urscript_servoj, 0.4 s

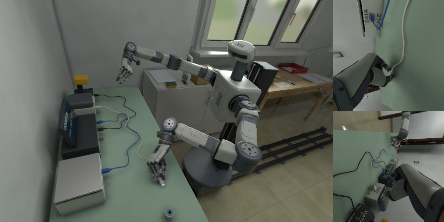R joints 102 10 -83 21 136 -80 -123, 764 -73 169, 61 36 -71, -50 86 0, 17, tips 15 24 124, 15 69 125, 7 43 74, -10 40 66, -21 40 59. L joints 88 63 -89 101 34 -101 39, 553 498 13, -27 65 -71, -92 -39 0, 1, tips 15 -36 124, 15 -62 126, 7 -44 65, -10 -41 58, -21 -40 52. Torso joints 524. Base. Camera 649 878 638, -17 -80 -58, -99 13 11
servoj([1.7863, 0.1794, -1.4555, 0.3682, 2.3781, -1.3876, -2.1458]) # right
rq_move(209) # right
set_thumb([0.015, 0.024, 0.124]) # right
set_index([0.015, 0.069, 0.125]) # right
set_middle([0.007, 0.043, 0.074]) # right
set_ring([-0.010, 0.040, 0.066]) # right
set_little([-0.021, 0.040, 0.059]) # right
servoj([1.5440, 1.1053, -1.5458, 1.7596, 0.6000, -1.7688, 0.6806]) # left
rq_move(251) # left
set_thumb([0.015, -0.036, 0.124]) # left
set_index([0.015, -0.062, 0.126]) # left
set_middle([0.007, -0.044, 0.065]) # left
set_ring([-0.010, -0.041, 0.058]) # left
set_little([-0.021, -0.040, 0.052]) # left
set_torso([0.524])
set_base([0.000, 0.000, 0.0000])

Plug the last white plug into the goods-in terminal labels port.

servoj([1.7866, 0.1833, -1.4554, 0.3749, 2.3781, -1.3857, -2.1435]) # right
set_index([0.015, 0.069, 0.126]) # right
set_middle([0.007, 0.044, 0.074]) # right
servoj([1.5660, 1.1082, -1.5289, 1.7678, 0.6176, -1.7713, 0.6400]) # left
rq_move(255) # left
set_thumb([0.017, -0.054, 0.118]) # left
set_index([0.019, -0.040, 0.118]) # left
set_middle([0.007, -0.045, 0.063]) # left
set_ring([-0.010, -0.042, 0.056]) # left
set_little([-0.021, -0.041, 0.051]) # left
